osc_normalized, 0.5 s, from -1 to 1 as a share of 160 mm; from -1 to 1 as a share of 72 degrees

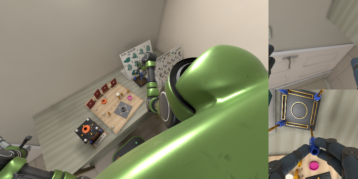R 522 -495 185, -7 0 -100, -96 -26 7, 8, tips 0 -13 146, 12 11 147, -12 12 147. L 524 426 301, 80 37 -47, -43 -20 -88, 126, tips 0 75 145, 12 -74 147, -12 -74 147. Base. Head -40 57. Camera 87 -45 901, 42 -34 -84, -64 -77 0

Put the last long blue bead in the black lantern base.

[-0.002, -0.004, -0.237, 0.000, 0.000, 0.000, 1.00, 0.000, 0.000, 0.000, 0.000, 0.000, 0.000, 0.000, 0.000, 0.000, 0.000, 0.000, 0.000, 0.000, 0.000, 0.000, -1.00, 0.000, 0.000, 0.000, 0.000, 0.000, 0.000, 0.000, 0.000, 0.000, 0.000, 0.000, 0.000, 0.000, 0.000]
